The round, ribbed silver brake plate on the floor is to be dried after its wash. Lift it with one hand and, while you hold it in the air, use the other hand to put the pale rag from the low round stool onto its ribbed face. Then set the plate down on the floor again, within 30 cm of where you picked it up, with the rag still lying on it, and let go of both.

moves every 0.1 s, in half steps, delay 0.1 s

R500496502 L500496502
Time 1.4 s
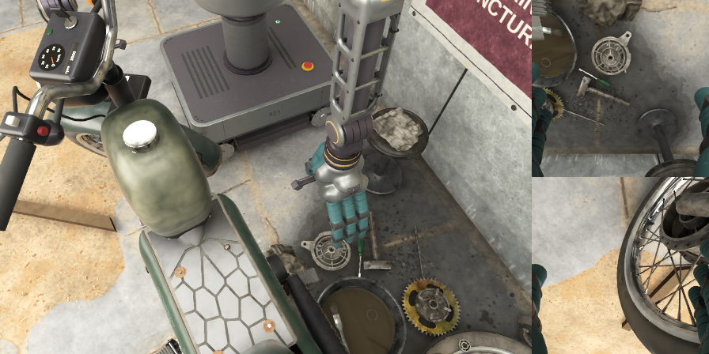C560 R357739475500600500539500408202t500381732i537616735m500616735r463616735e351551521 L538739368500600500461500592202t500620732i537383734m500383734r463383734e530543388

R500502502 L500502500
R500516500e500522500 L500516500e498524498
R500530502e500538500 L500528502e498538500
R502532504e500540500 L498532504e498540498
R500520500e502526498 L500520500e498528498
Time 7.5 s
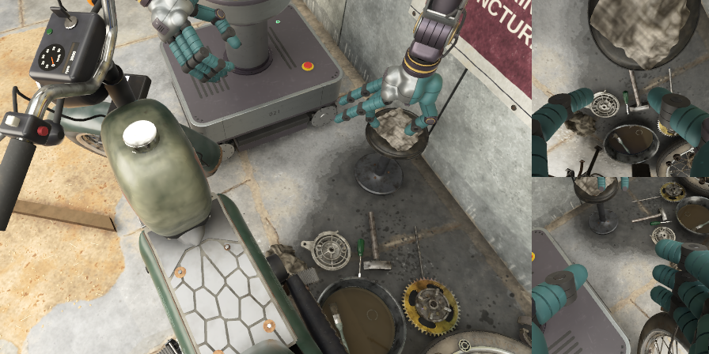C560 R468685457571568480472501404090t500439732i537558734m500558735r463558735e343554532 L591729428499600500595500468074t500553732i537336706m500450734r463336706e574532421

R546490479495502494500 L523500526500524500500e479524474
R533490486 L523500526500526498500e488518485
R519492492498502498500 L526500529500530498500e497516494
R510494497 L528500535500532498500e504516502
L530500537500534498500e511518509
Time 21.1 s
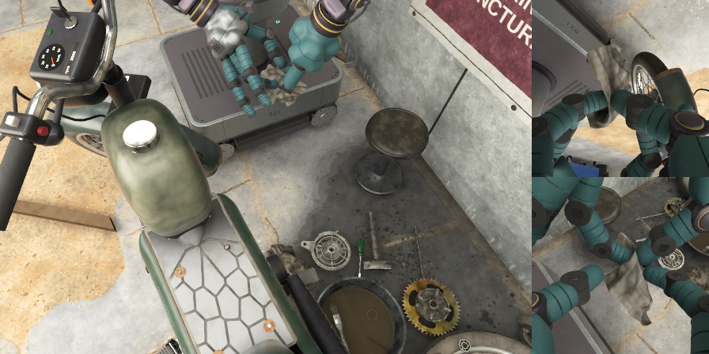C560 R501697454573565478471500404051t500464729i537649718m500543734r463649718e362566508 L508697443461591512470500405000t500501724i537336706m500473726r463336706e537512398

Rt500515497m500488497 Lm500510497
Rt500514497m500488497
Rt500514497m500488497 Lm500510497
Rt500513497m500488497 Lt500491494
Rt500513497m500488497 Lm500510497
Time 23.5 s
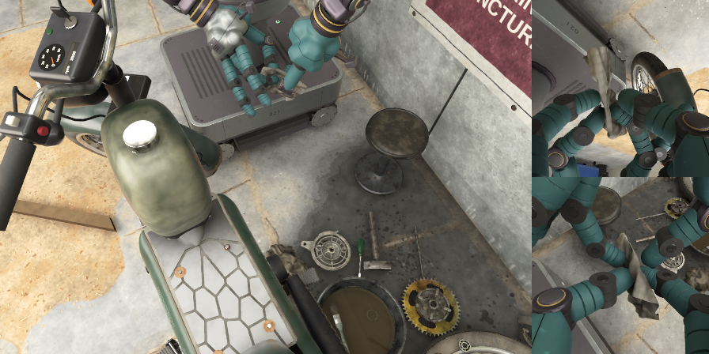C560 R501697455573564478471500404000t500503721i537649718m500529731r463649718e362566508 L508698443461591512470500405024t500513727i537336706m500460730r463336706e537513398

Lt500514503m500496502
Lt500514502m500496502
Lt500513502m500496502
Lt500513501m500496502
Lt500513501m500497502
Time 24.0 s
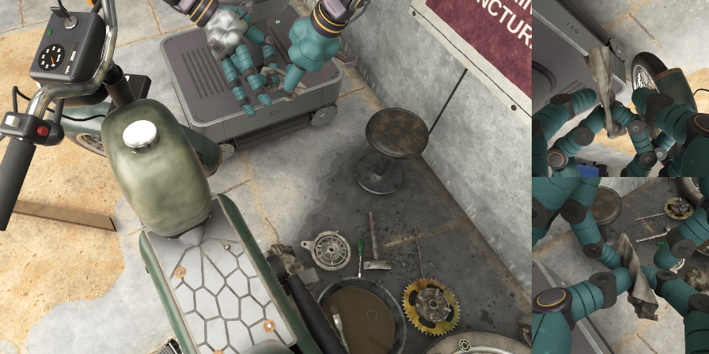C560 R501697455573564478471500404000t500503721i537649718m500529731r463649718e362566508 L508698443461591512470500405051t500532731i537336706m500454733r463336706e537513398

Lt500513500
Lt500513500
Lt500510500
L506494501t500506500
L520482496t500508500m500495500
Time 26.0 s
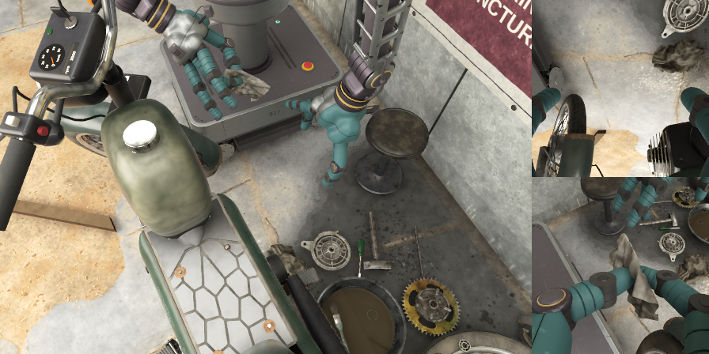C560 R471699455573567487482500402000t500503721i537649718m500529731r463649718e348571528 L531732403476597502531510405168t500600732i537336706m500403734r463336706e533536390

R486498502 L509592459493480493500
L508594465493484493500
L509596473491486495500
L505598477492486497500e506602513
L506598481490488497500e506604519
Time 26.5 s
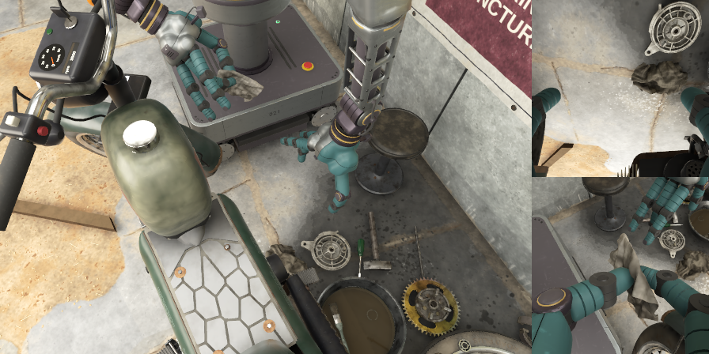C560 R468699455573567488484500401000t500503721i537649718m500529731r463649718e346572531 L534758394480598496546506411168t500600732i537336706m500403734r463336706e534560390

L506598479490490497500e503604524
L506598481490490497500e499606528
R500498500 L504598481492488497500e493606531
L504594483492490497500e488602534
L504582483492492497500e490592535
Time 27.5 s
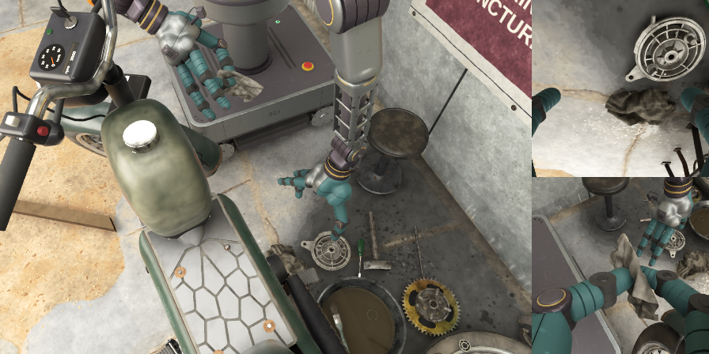C560 R468699455573567488484500401000t500503721i537649718m500529731r463649718e346572531 L536797386483597485558498419168t500600732i537336706m500403734r463336706e534602404

L498496502
hold
hold
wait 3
L498496500
hold
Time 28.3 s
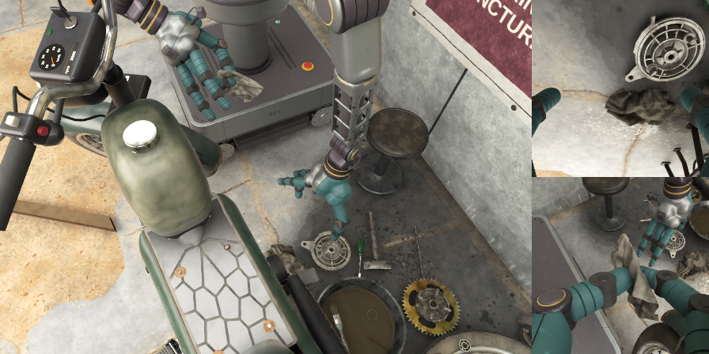C560 R468699455573567488484500401000t500503721i537649718m500529731r463649718e346572531 L536797386483597485558497419168t500600732i537336706m500403734r463336706e534602404

hold
L499514506
L497536510
L492562517
L492578519
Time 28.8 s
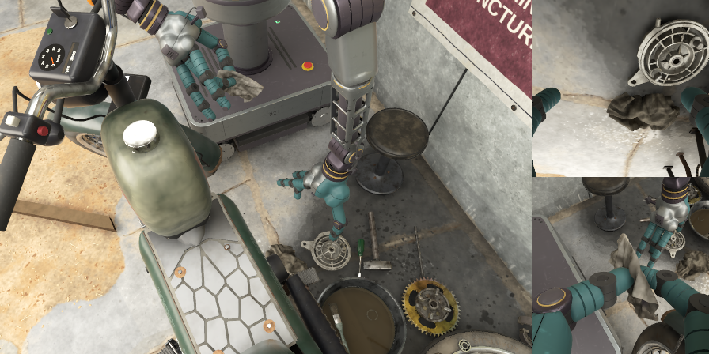C560 R468699455573567488484500401000t500503721i537649718m500529731r463649718e346572531 L535803387483597485558498419168t500600732i537336706m500403734r463336706e533607406

L492576519
L495564513
L498552504
L500544502
L502536500
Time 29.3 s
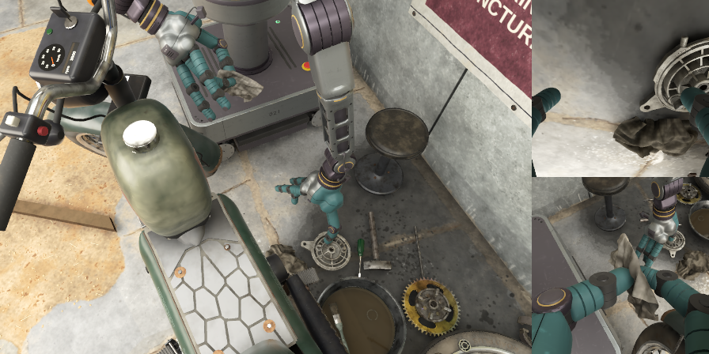C560 R468699455573567488484500401000t500503721i537649718m500529731r463649718e346571531 L533822391482597486558499419168t500600732i537336706m500403734r463336706e525628418

L502528498
L500514498
hold
hold
hold
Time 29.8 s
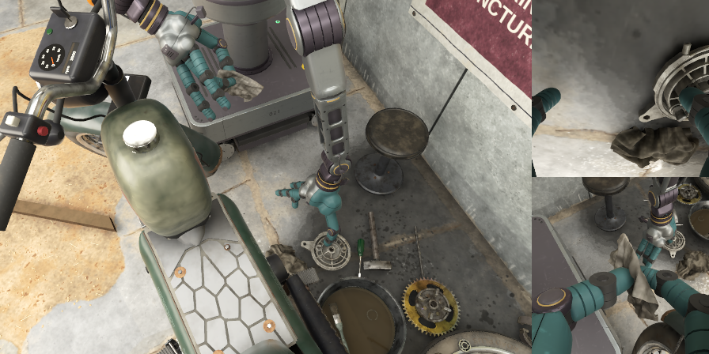C560 R468699455573567488484500401000t500503721i537649718m500529731r463649718e346572531 L534827390485597483558495419166t500598732i537336706m500403734r463336706e523635425

hold
L493498525505502506500t500504499
L483498546
L473496565505500506500t500502500e522490501
L465494577505496507500t500496501e530488503
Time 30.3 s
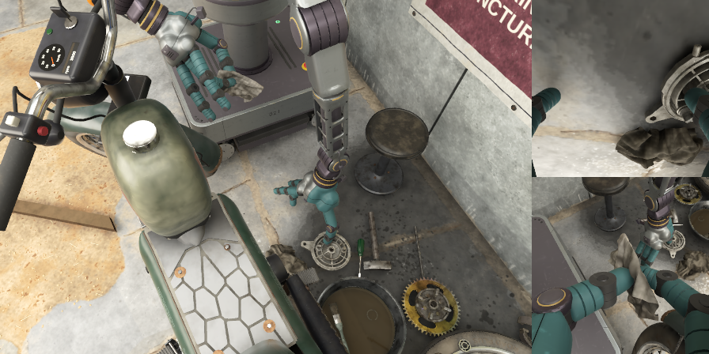C560 R468699455573567488484500401000t500503721i537649718m500529731r463649718e346572531 L532827395485597482559494419174t500605730i537336706m500403734r463336706e525634425

L463494581505496507500t500493502e525492503
L459494583505496507500t500489503e514494502
L457494583505496507500t500487503
L457494583505496507500t500485503
L455494582505496507500t500485503
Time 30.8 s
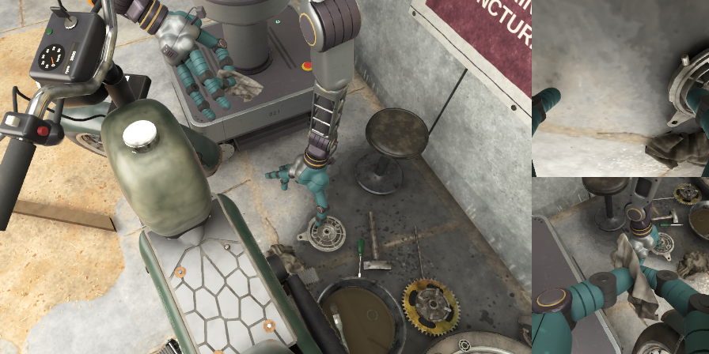C560 R468699455573567488484500401000t500503721i537649718m500529731r463649718e346572531 L524827413484597481562495421175t500607730i537336706m500403734r463336706e530632425

L455496582505496507500t500485503
L457498579507496505500t500486503e499510510
L461498577507496505500t500487503
L465498566t500486502
L473496549505496506500t500487502
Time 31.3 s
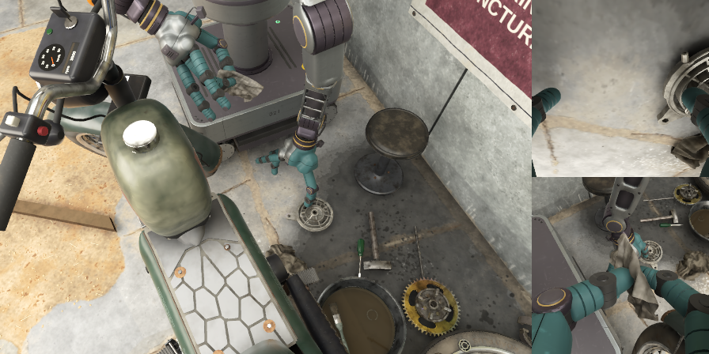C560 R468699455573567488484500401000t500503721i537649718m500529731r463649718e346572531 L515827431483597480564495423170t500601732i537336706m500403734r463336706e527634425

L486482522
L500466496
L522460463
L542466445t500506499e546458483
L559480431t500509498
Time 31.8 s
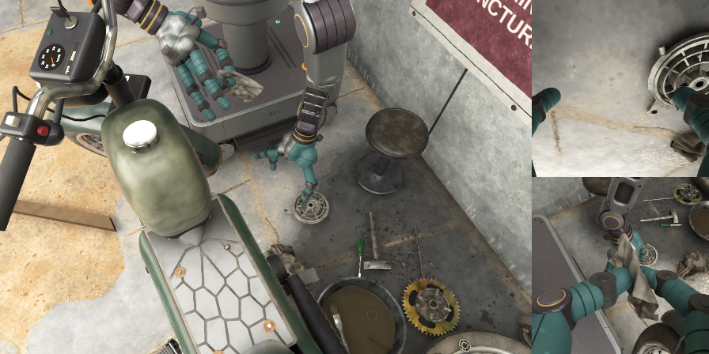C560 R468699455573567488484500401000t500503721i537649718m500529731r463649718e346572531 L516821431482597481566497425158t500589734i537336706m500403734r463336706e527630421

L566492426t500509498
L566496428
L561496433
L545496451
L527496473t500501500e514504513
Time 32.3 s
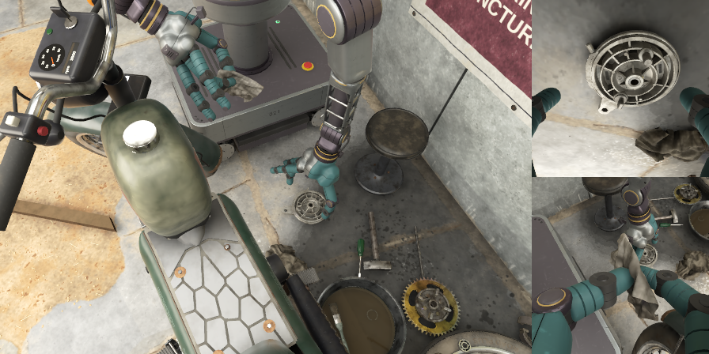C560 R468699455573567488484500401000t500503721i537649718m500529731r463649718e346572531 L533819412481597483565499424167t500599732i537336706m500403734r463336706e539625422

L509498489498500500500
L502498496
hold
hold
L500512502
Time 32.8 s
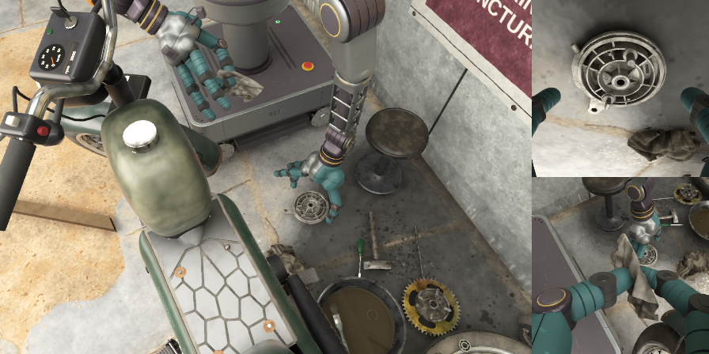C560 R468699455573567488484500401000t500503721i537649718m500529731r463649718e346572531 L535819409481597482565499424168t500600732i537336706m500403734r463336706e540625424

L498528502
L496536502
L498536500
L500532500
L500526500
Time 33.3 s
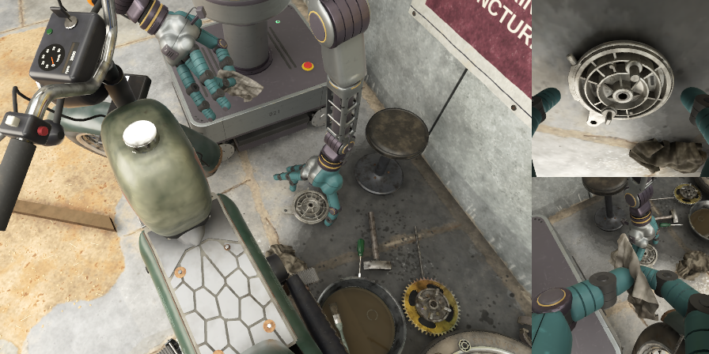C560 R468699455573567488484500401000t500503721i537649718m500529731r463649718e346572531 L534828410480596483565500424168t500600732i537336706m500403734r463336706e535633429

L500514500
L500502500
hold
Lm500501501
Lt500496500m500505501
Lt500491500m500510500
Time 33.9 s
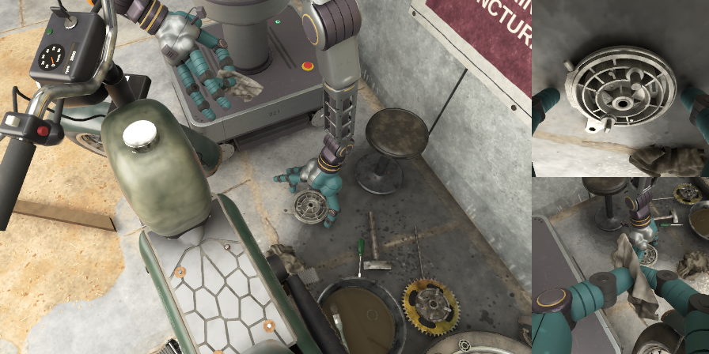C560 R468699455573567488484500401000t500503721i537649718m500529731r463649718e346572531 L534831410480597483565500424169t500600732i537336706m500403734r463336706e532637432

Lt500488500m500513500
Lm500514501
Lt500492500m500515501
Lt500493500m500515501
Lt500493501m500515501
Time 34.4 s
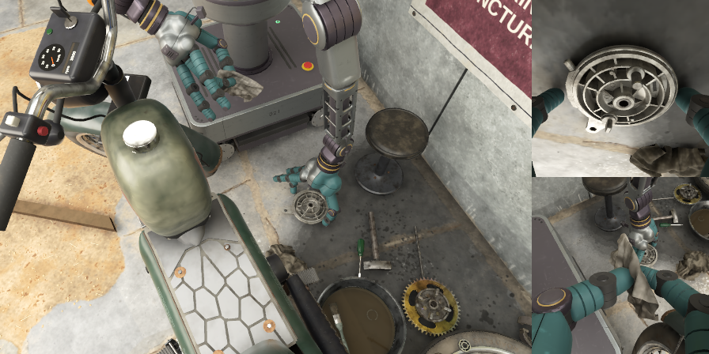C560 R468699455573567488484500401000t500503721i537649718m500529731r463649718e346572531 L534831410480597483565500424152t500591731i537336706m500410733r463336706e532637432

Lt500505501m500515501
Lt500503501m500503501
Lt500494501i500504504m500514501r500504504
Lt500483501i500510508m500526501r500510508
Lt500477501i500510508m500537499r500510508
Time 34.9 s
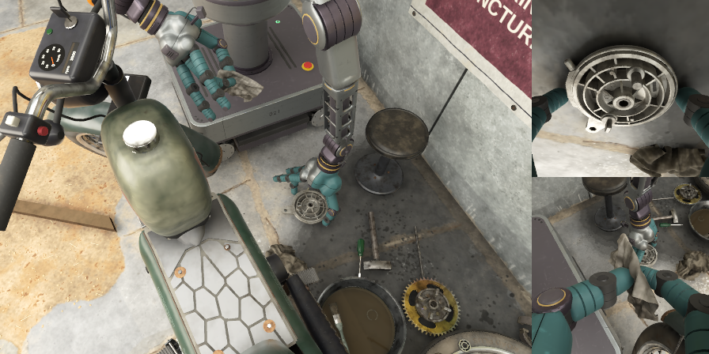C560 R468699455573567488484500401000t500503721i537649718m500529731r463649718e346572531 L534831410480596483565500424147t500591732i537337708m500415734r463337708e532637432

Li500510508r500510508
Lt500477500i500510507m500538498r500510507
Li500510507r500510507
Lt500477500i500511507m500538498r500511507
Li500511507r500511507
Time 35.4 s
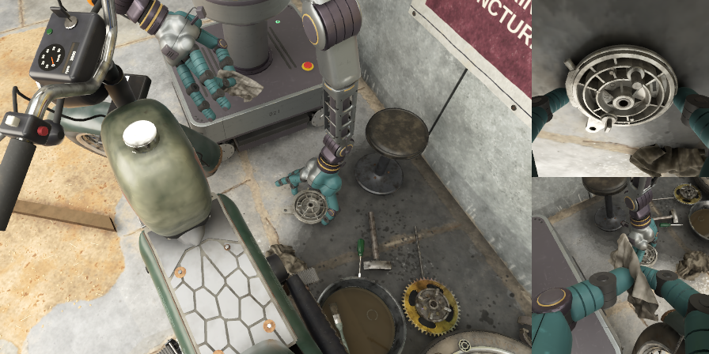C560 R468699455573567488484500401000t500503721i537649718m500529731r463649718e346572531 L534830410480597483565500424142t500588732i537354721m500417734r463354721e532637432

L502498500i500511506r500511506
L502484500i500511506r500511506
L502466498i500510505r500511505e532466480
L502450498i500510505r500510505e541450471
L496438502500504502500e536442464
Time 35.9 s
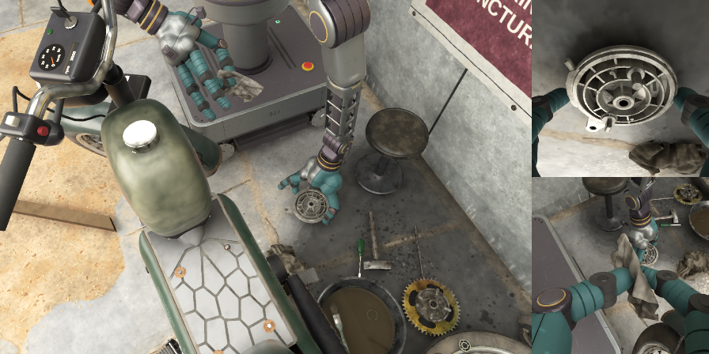C560 R468699455573567488484500401000t500503721i537649718m500529731r463649718e346572531 L534827410482597482565498424142t500588732i537370730m500418734r463371730e536633430

L495428507500508502500
L491420509500512502500
L485408514502518504500
L480396516502522504500
L480392518502524504500e503410439
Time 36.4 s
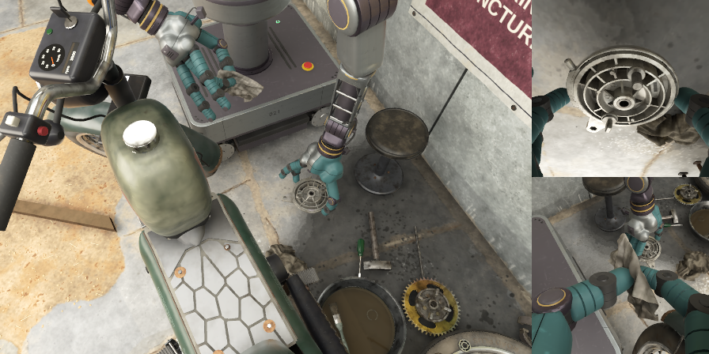C560 R468699455573567488484500401000t500503721i537649718m500529731r463649718e346572531 L533806412481597484557497418142t500589731i537375732m500418734r463376732e543614416

L478394519502524504500e502412447
L480400516502524504500e501418456
L482408516502522504500
L485424514502518504500
L485436514503514506500
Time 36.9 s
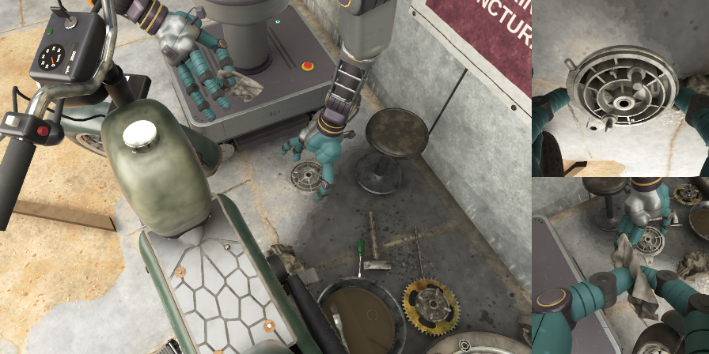C560 R468699455573567488484500401000t500503721i537649718m500529731r463649718e346572531 L529781417479597488539497408142t500589731i537375732m500418734r463376732e539590400

L482428518502518504500
L479412525500522502500e487432473
L471410529500522504500
L470420534502520504500
L469436530502518504500
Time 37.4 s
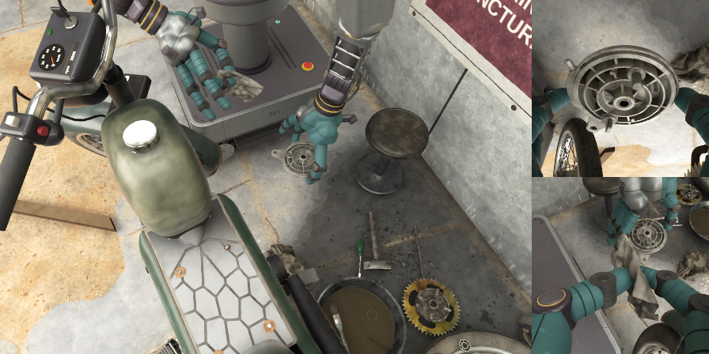C560 R468699455573567488484500401000t500503721i537649718m500529731r463649718e346572531 L523760423476597493522498402142t500589731i537375732m500419734r463376732e534573393

L473448529502516502500
L466444538500518502500
L457432547500522502500e462464482
L448428556502524502500e458462483
L447432560502524502500
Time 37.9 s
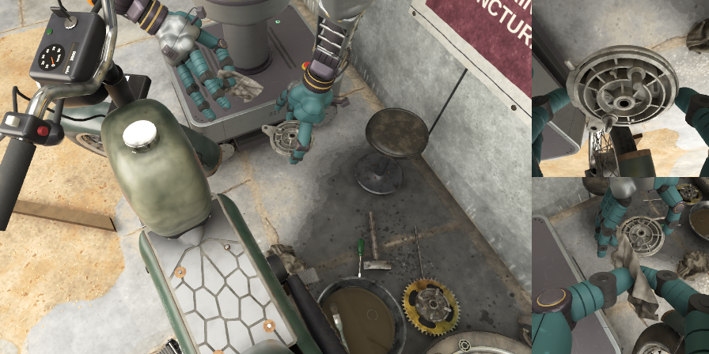C560 R468699455573567488484500401000t500503721i537649718m500529731r463649718e346572531 L513744433475597497503498400142t500589731i537375732m500419734r463376732e524562387

L445436561502522502500
L450444558502520502500
L463460543502514504500e444494488
L477474527502508504500e447504492
L489486513502504502500
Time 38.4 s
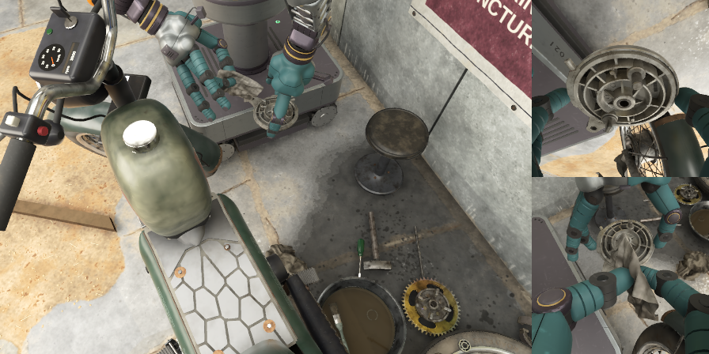C560 R468699455573567488484500401000t500503721i537649718m500529731r463649718e346572531 L501730447475597502485498401142t500589731i537375732m500419734r463376732e506557382

hold
hold
hold
R518506496
R539516489
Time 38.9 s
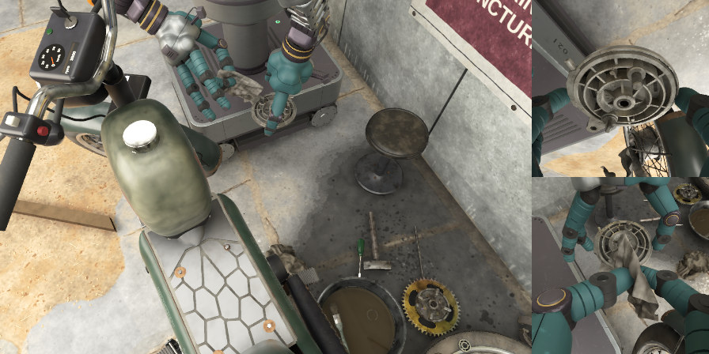C560 R468699455573567488483500401000t500503721i537649718m500529731r463649718e346572531 L500730448475597503484499401142t500589731i537375732m500419734r463376732e502557381

R564528483
R578534475
R578538477
R566538480
R549538488
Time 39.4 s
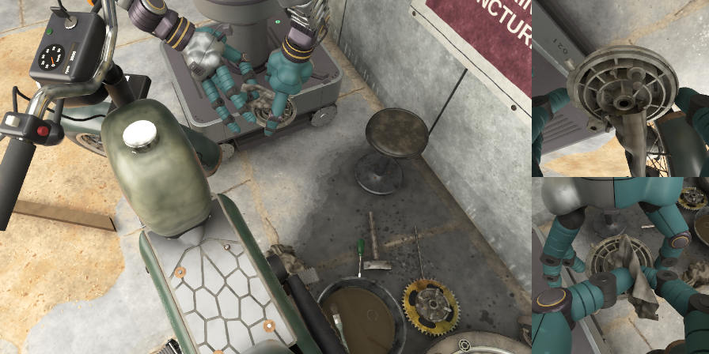C560 R487709449574567489485501401000t500503721i537649718m500529731r463649718e357579518 L500730448475597503484499401142t500589731i537375732m500419734r463376732e502557381

R536538494
R520532500
R509526507
R503522510
R501522510
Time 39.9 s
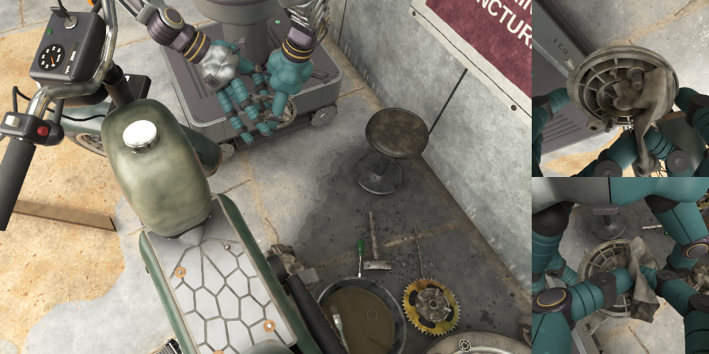C560 R494719449573567489484501401000t500503721i537649718m500529731r463649718e365588513 L500730448475597503484499401142t500589731i537375732m500419734r463376732e502557381

R501512508
R500502504
hold
hold
R506494513
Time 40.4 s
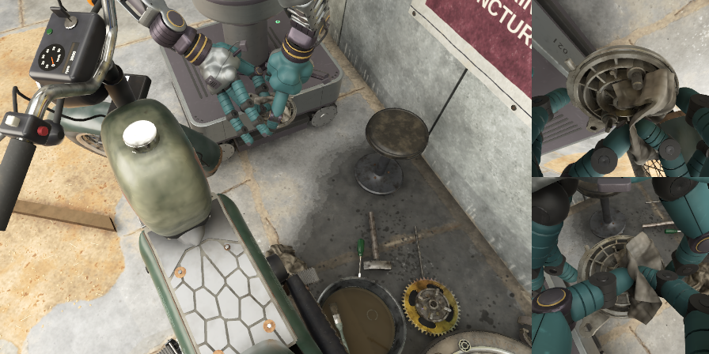C560 R494721449573567488484500401000t500503721i537649718m500529731r463649718e365590514 L500730448475597503484499401142t500589731i537375732m500419734r463376732e502557381

R509492527
R510496531
R505500526
R504498514
hold
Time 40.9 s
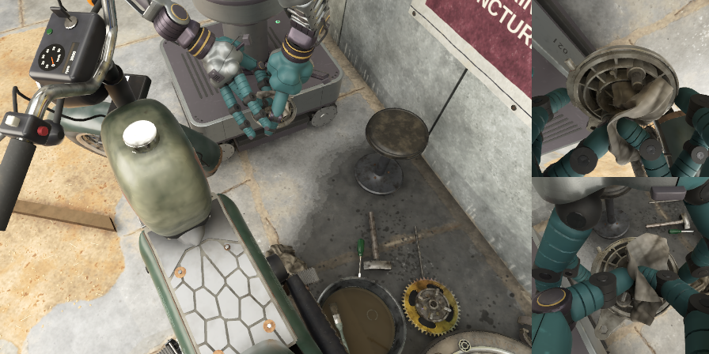C560 R495721455573567487483500401000t500503721i537649718m500529731r463649718e364588514 L500730448475597503484499401142t500589731i537375732m500419734r463376732e502557381

hold
R500498502
hold
hold
Rt500482508m500512503
Rt500483507
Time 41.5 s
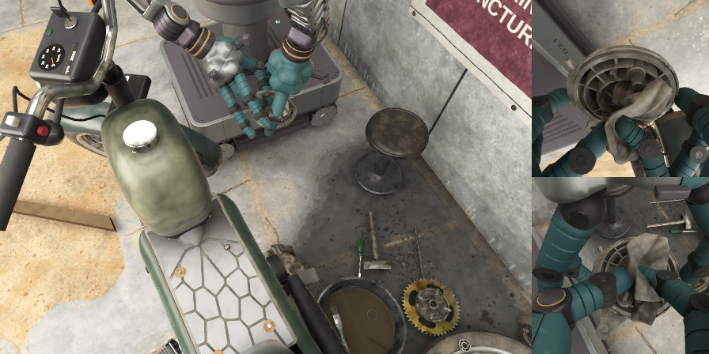C560 R495721456573567488484500401000t500503721i537649718m500529731r463649718e364588514 L500730448475597503484499401142t500589731i537375732m500419734r463376732e502557381

Rt500484507m500512503
Rt500485505m500512503
Rt500486504m500511502 Lt500476501m500536498
Rt500487503m500510501
Rt500487502m500508500
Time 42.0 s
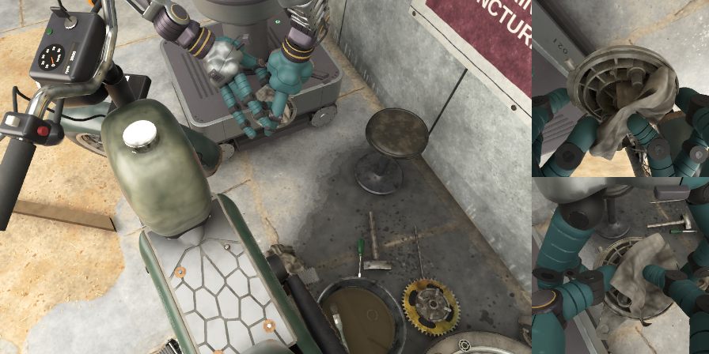C560 R495721456573567488484500401036t500481730i537649718m500546736r463649718e364588514 L500730448475597503484499401142t500589732i537375732m500418734r463376732e502557381

Rt500488501m500508500
Rt500488501m500508500
Rt500488501m500508500
Rt500492500m500508499
Rm500507499
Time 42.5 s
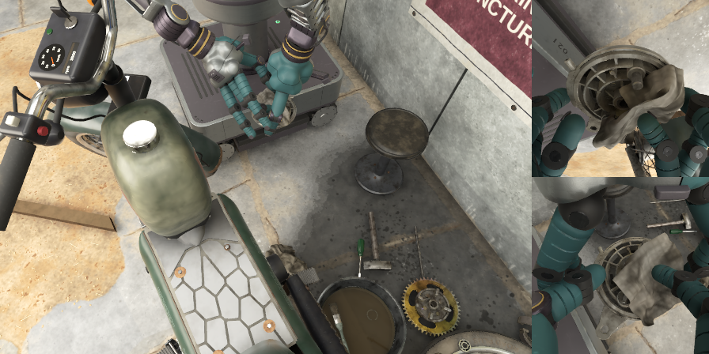C560 R495721455573567488484500401066t500463732i537649718m500558736r463649718e364588514 L500730448475597503484499401142t500589732i537375732m500418734r463376732e502557381

hold
hold
hold
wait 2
R492480503
R483464506
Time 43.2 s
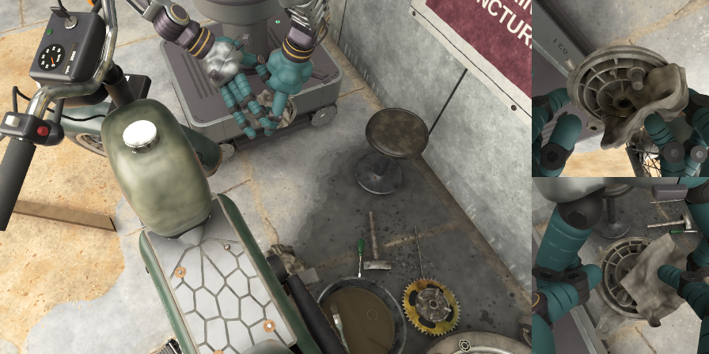C560 R495721455573567488484500401076t500460732i537649718m500565735r463649718e364588514 L500730448475597503484499401142t500589732i537375732m500418734r463375732e502557381

R471454507
R463452510
R446446516e453472546
R430442522e445472561 L500494502
R420442523
